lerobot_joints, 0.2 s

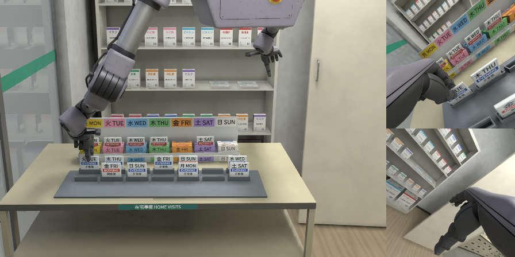R joints 65 13 7 124 25 -123, 768 -442 308, 25 -39 -89, 82 -40 41, 96, tips 15 -12 123, 26 105 124, 5 106 125, -16 106 122, -40 102 103. L joints -10 30 75 68 -30 -49, 393 443 76, 14 -5 -99, -95 28 -15, 2, tips 14 -37 125, 21 -54 127, 5 -54 126, -11 -40 66, -27 -38 59. Torso joints 805. Base. Camera -1300 515 700, 92 -26 -30, -27 -96 0
{"right_j1.pos": 65.1, "right_j2.pos": 13.0, "right_j3.pos": 7.0, "right_j4.pos": 124.0, "right_j5.pos": 25.2, "right_j6.pos": -122.8, "right_grip.pos": 100, "right_thumb_x.pos": 15.0, "right_thumb_y.pos": -12.1, "right_thumb_z.pos": 123.1, "right_index_x.pos": 25.9, "right_index_y.pos": 105.4, "right_index_z.pos": 124.4, "right_middle_x.pos": 5.0, "right_middle_y.pos": 106.3, "right_middle_z.pos": 125.3, "right_ring_x.pos": -16.1, "right_ring_y.pos": 106.2, "right_ring_z.pos": 121.7, "right_little_x.pos": -39.7, "right_little_y.pos": 102.0, "right_little_z.pos": 103.2, "left_j1.pos": -9.7, "left_j2.pos": 29.8, "left_j3.pos": 75.4, "left_j4.pos": 67.9, "left_j5.pos": -29.9, "left_j6.pos": -49.4, "left_grip.pos": 2, "left_thumb_x.pos": 14.4, "left_thumb_y.pos": -37.3, "left_thumb_z.pos": 125.1, "left_index_x.pos": 21.0, "left_index_y.pos": -54.3, "left_index_z.pos": 126.7, "left_middle_x.pos": 5.0, "left_middle_y.pos": -54.3, "left_middle_z.pos": 126.0, "left_ring_x.pos": -11.3, "left_ring_y.pos": -40.3, "left_ring_z.pos": 66.0, "left_little_x.pos": -27.1, "left_little_y.pos": -37.8, "left_little_z.pos": 59.4, "t1.pos": 805.1, "forward.pos": 0.0, "left.pos": 0.0, "turn_left.pos": 0.0}

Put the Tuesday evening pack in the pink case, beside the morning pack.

{"right_j1.pos": 65.2, "right_j2.pos": 13.0, "right_j3.pos": 6.9, "right_j4.pos": 124.0, "right_j5.pos": 25.2, "right_j6.pos": -122.8, "right_grip.pos": 100, "right_thumb_x.pos": 15.0, "right_thumb_y.pos": -12.0, "right_thumb_z.pos": 123.1, "right_index_x.pos": 25.9, "right_index_y.pos": 105.4, "right_index_z.pos": 124.4, "right_middle_x.pos": 5.0, "right_middle_y.pos": 106.3, "right_middle_z.pos": 125.3, "right_ring_x.pos": -16.1, "right_ring_y.pos": 106.2, "right_ring_z.pos": 121.8, "right_little_x.pos": -39.7, "right_little_y.pos": 102.0, "right_little_z.pos": 103.2, "left_j1.pos": -10.4, "left_j2.pos": 30.2, "left_j3.pos": 76.8, "left_j4.pos": 66.9, "left_j5.pos": -30.0, "left_j6.pos": -47.7, "left_grip.pos": 0, "left_thumb_x.pos": 16.0, "left_thumb_y.pos": -47.7, "left_thumb_z.pos": 121.0, "left_index_x.pos": 20.5, "left_index_y.pos": -48.2, "left_index_z.pos": 123.6, "left_middle_x.pos": 5.0, "left_middle_y.pos": -50.4, "left_middle_z.pos": 123.3, "left_ring_x.pos": -11.3, "left_ring_y.pos": -40.3, "left_ring_z.pos": 64.0, "left_little_x.pos": -27.1, "left_little_y.pos": -37.8, "left_little_z.pos": 57.4, "t1.pos": 805.0, "forward.pos": 0.0, "left.pos": -0.1, "turn_left.pos": 0.0}
